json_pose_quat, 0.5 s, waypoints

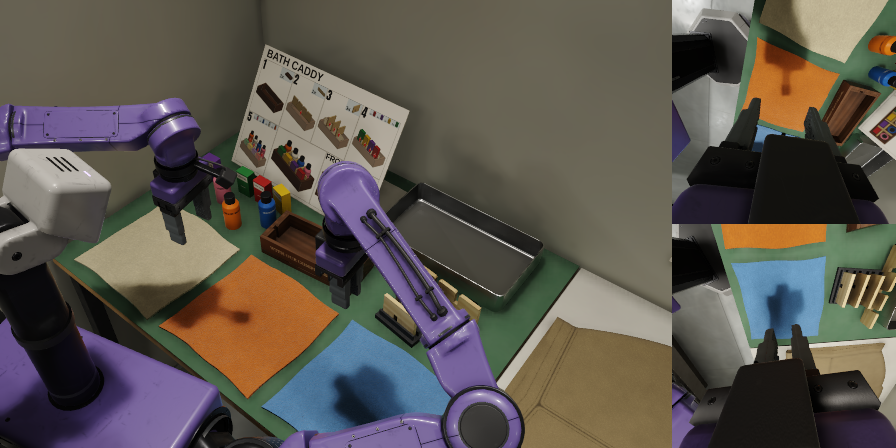R 379 -231 263, 0 0 -100, 99 -16 0, 22. L 418 86 247, 0 0 -100, 100 -9 0, 60. Base. Camera -224 -492 1062, 65 30 -70, 42 -91 0
{"right": {"position": [0.379, -0.231, 0.263], "rotation": [0.000, 0.761, 0.649, 0.001], "gripper": 0.022}, "left": {"position": [0.418, 0.086, 0.247], "rotation": [0.001, 0.737, 0.676, 0.002], "gripper": 0.060}, "base": [0.000, 0.000, 0.000]}

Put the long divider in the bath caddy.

{"right": {"rotation": [0.000, 0.761, 0.649, 0.000]}, "left": {"position": [0.419, 0.085, 0.248], "rotation": [0.000, 0.737, 0.676, 0.001]}, "base": [0.125, -0.012, -0.202]}
